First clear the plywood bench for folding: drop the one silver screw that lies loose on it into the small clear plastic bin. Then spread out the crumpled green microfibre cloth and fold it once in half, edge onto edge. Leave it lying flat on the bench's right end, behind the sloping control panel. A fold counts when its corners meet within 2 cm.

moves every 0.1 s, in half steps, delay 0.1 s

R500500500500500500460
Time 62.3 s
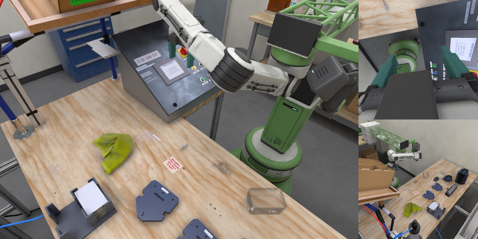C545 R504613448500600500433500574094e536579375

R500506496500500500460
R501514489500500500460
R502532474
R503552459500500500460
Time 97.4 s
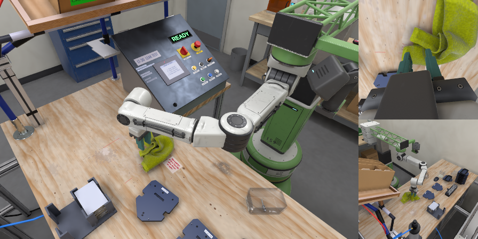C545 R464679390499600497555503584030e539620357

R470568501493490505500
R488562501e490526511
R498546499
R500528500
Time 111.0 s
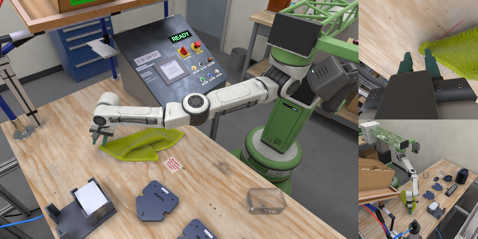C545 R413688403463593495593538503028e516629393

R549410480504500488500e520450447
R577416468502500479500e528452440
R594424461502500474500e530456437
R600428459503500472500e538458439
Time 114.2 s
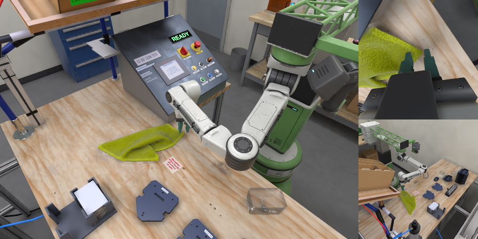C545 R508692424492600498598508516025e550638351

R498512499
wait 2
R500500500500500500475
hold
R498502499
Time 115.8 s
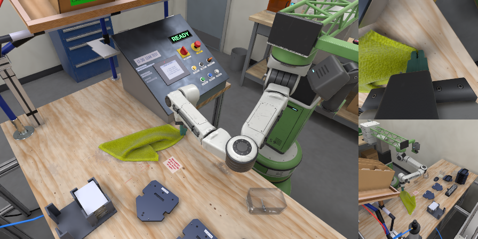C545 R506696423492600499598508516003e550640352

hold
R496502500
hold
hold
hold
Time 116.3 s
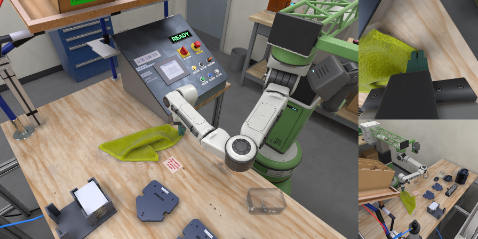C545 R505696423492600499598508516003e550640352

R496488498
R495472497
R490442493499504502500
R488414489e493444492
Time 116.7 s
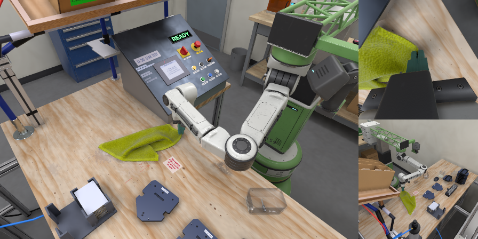C545 R504690423492600498598509515003e549637352

R489390487501506503500e496430491
R494378486501506503500e500426491
R503374486500506504500e505422489
R512374486498506504500e518396487
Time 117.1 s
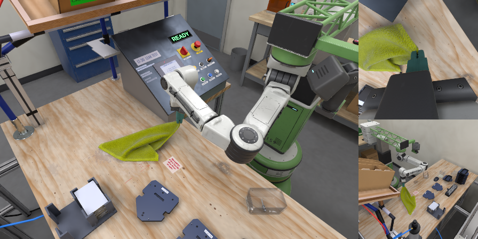C545 R502668420489599499599511512003e549626350

R523374485499506502500e527396487
R530374486499506502500e537394490
R535378484501506503500e548400491
R538380483501506503500e548416493
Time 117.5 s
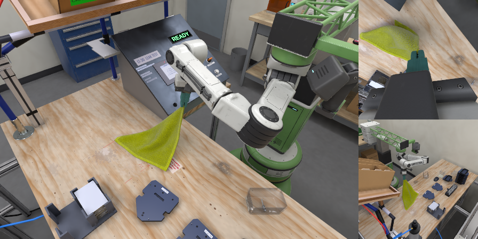C545 R508639416487599499599513507003e557599347

R540382480499506502500e545434496
R538382479499506502500e541444499
R537380476499506502500e540448500
R534382473499506502500e539452502
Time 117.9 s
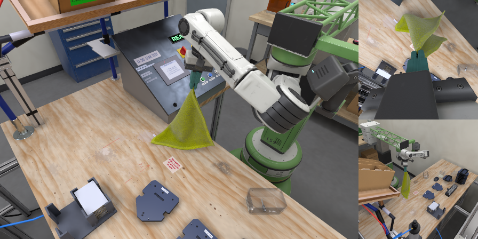C545 R516613412485599500599515503003e566586347

R533392472499506502500e525466504
R526406475499504502500e513476505
R518434482499504502500e500490504
R513460489e503492504
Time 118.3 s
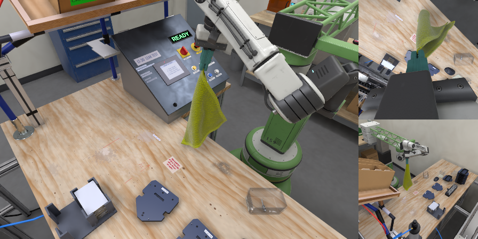C545 R522594407483599500599517499003e569580348

R505482494e504494502
Re504496500
hold
hold
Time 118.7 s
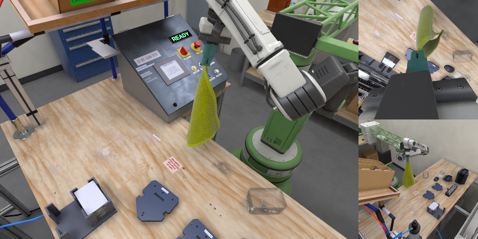C545 R523591406483599500599517499003e570579348

hold
hold
hold
hold
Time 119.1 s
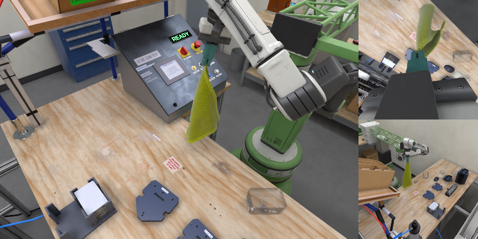C545 R523591406483599500599517499003e570579348

hold
hold
hold
hold
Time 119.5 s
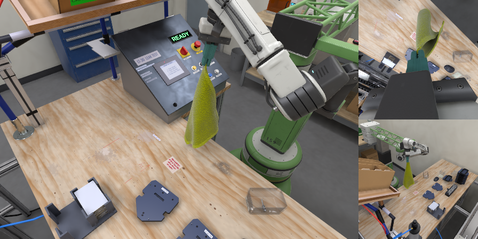C545 R523591406483599500599517499003e570579348

hold
R488506501
R472516501
R447534502501502503500e495496504
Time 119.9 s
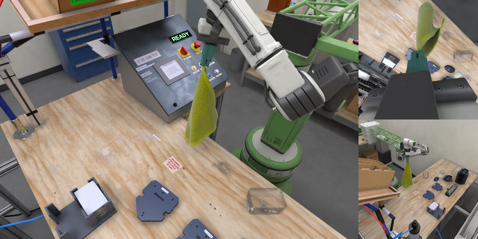C545 R520593406483599500599517499003e568580349

R425548502500500504500e488498505
R407562502e464516509
R398574501500500504500e447534511
R398580501499500506500e448542509
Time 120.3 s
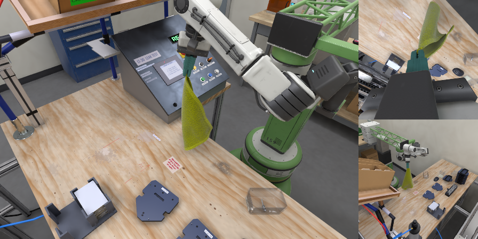C545 R502606406482598500598518499003e562583350

R404580502498500508500e450544510
R409582502498500508500e452548509
R411584502498502508500e456546511
R411586502501502507500e457546514
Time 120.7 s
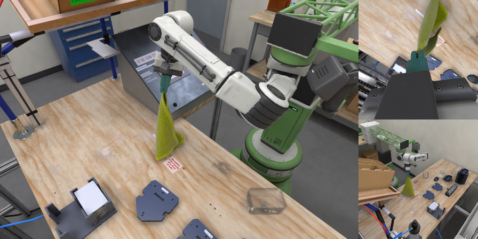C545 R485621407478598499598522499003e554590352

R411586502501500507500
R411586502498500508500
R413586503498500508500
R411586502498500508500
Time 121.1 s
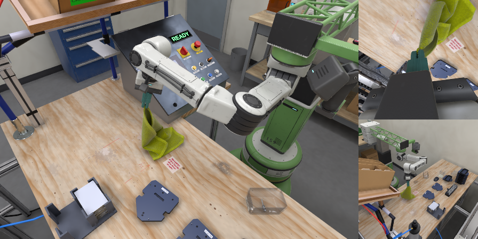C545 R464642407474597499597526498003e542603357

R411586502498500508500
R411586502499500506500
R411586502499498506500
R412586500500498509500
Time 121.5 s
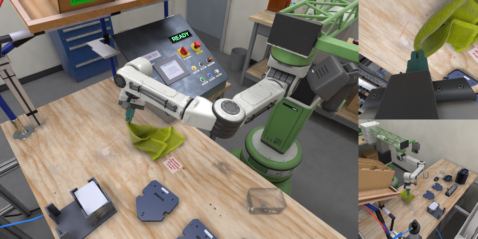C545 R446660407471596498596529499003e532614365

R414582501500500509500
R421574500498500508500
R428566504498500508500
R436558503
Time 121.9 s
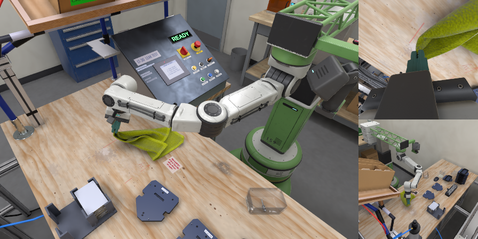C545 R429676407466594497594534499003e524624375

R436554501500500504500
R436550501500500504500
R438546502499500506500
R452538502
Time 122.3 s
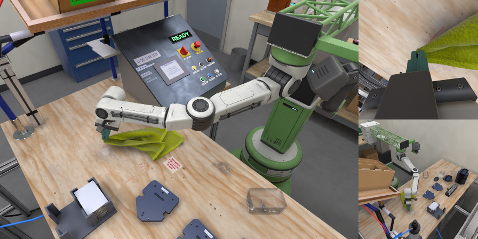C545 R416687408464593497593536498003e518629390

R466524500498500504525
R482512500
hold
hold
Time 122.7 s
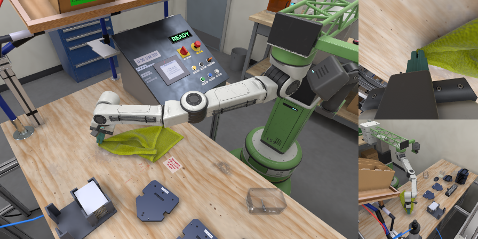C545 R412691408463593497593537498005e515630397

hold
hold
hold
hold
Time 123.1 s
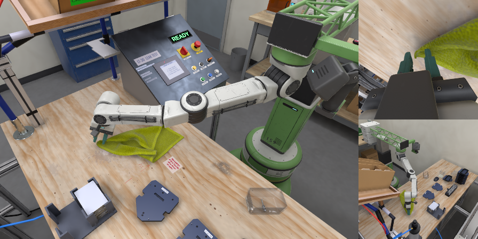C545 R412690408463593497593537498028e515630397

R500498500
R500486500
R501468498
R509442496
R522420491e513458453
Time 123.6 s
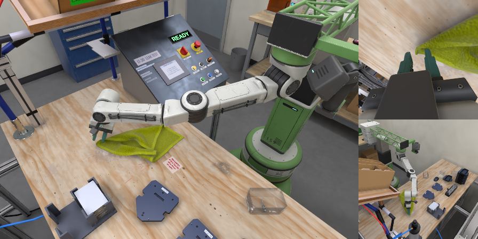C545 R412684407463593497593537498028e515627394

R550410481501500489500e522450439
R580416471503500477500
R597424465503500472500
R603430461503500472500
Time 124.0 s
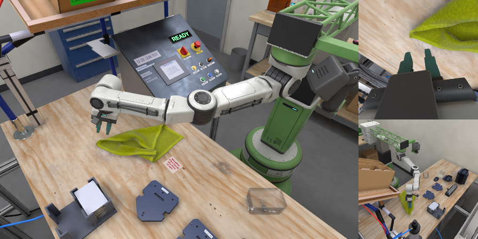C545 R424668403472596497596528499028e519620385

R606430460503500472500e538458439
R605430462502500474500e537458445
R597436465501500476500e541464451
R584446469502500479500e533472463
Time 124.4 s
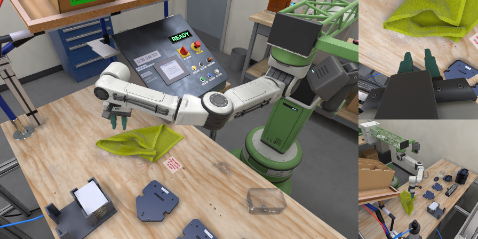C545 R448653394491600499600509499028e530610368

R559460477502500483500
R539474486502500488500
hold
R505496498
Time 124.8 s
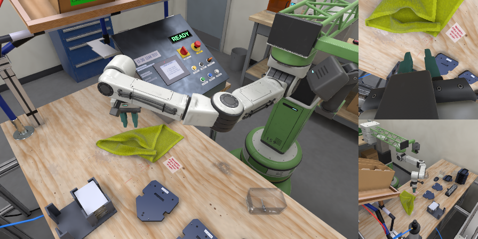C545 R457646391499600500600501499028e533607365

R500500500
hold
R502502501500502500497
R508512502500508500500
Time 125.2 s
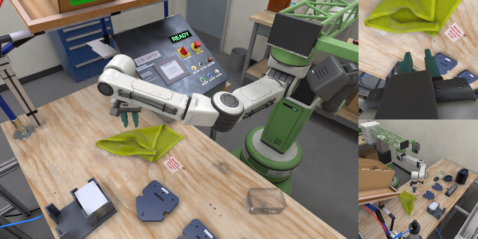C545 R457647390500600500600500499028e533607365

R516528499499516497500
R530556498499530497500
R542584497498546495500e526546466
R554604496498558495500e534554461
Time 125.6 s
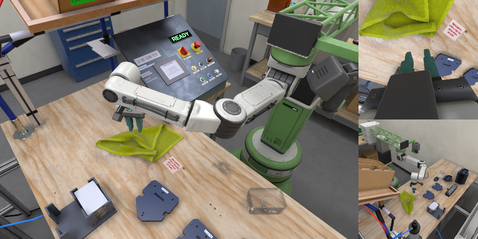C545 R463658390502600499597498477025e537614360

R557612498498562495500
R555612497498560495500
R548606498498552495500e526554480
R530590498498532495500e520540488
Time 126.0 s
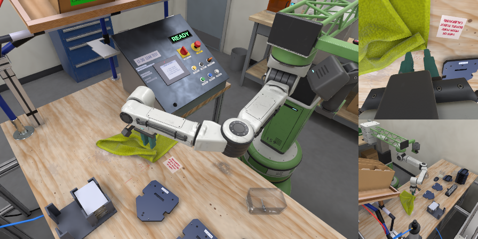C545 R473679390504600496581494442025e543624354

R513574500
R502552501
R500532500
R500514500
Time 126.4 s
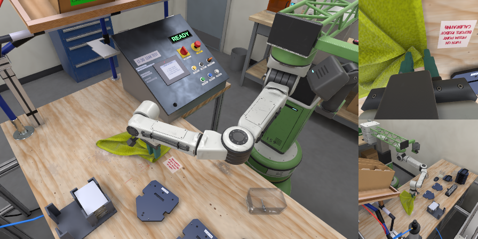C545 R476693390506600495576493435025e545632353

hold
hold
R501500498
R501500498500500500475
hold
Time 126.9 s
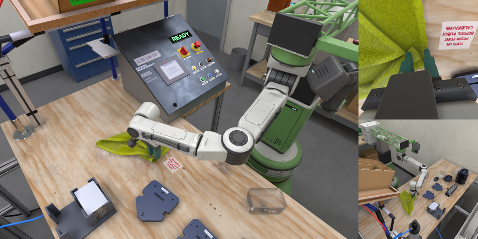C545 R476694390506600496576493435025e545633353

R501500498
hold
hold
hold
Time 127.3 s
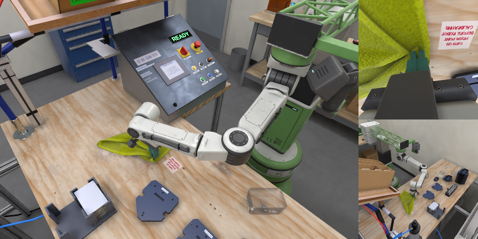C545 R476694389505600496576493435003e546633353

hold
R505498496
R508496493
R511496492
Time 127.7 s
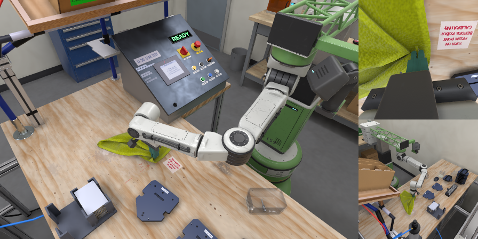C545 R477693389506600496576493435002e546633353

R508496493
R505496496
hold
hold
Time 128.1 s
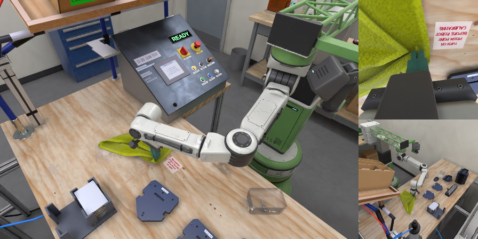C545 R478693388506600496576493435002e547632352

hold
R497490496502502501500
R493478492503504504500
R487460486504508506500
R482450486505512507500
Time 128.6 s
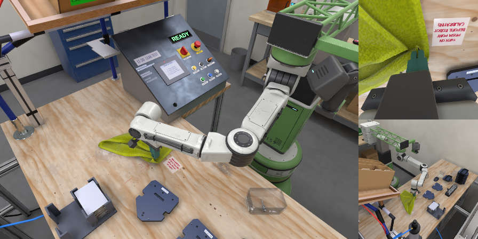C545 R476688386503600497574496433002e548631351

R484456487506510505500
R489470490504508505500
R494484495
R498494499
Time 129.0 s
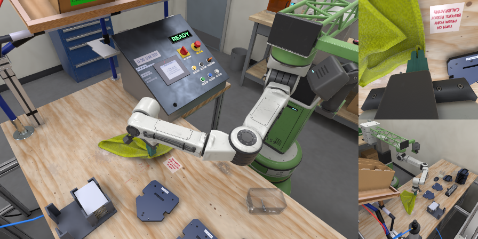C545 R474682384500600500570500428002e549628350

hold
hold
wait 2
R495500493500504500500
R488504485500510500500
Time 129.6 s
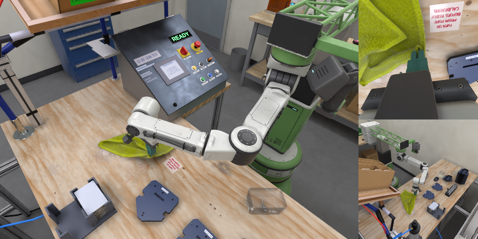C545 R473682383500600500569500428002e549628350

R478510473500516500500e493498505
R472520467500520500500e489498508
R471528465500520500500
R475534469500518500500
